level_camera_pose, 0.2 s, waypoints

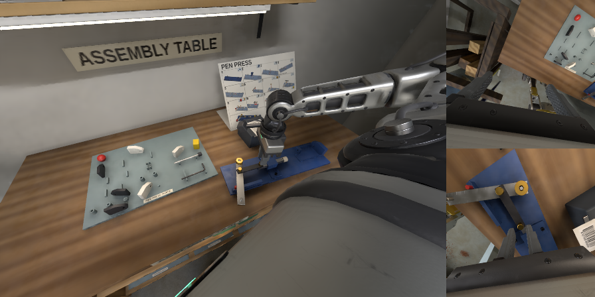R 138 409 323, 0 100 0, -6 0 100, 22. L -530 94 10, 0 100 0, 79 0 62, 110. Base. Head -38 48. Camera 1344, 0 74 67, 100 0 0
R534602331500600500494500600022 L368523252500600500579500562110 B500500500 E500500

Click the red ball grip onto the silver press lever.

B500500511
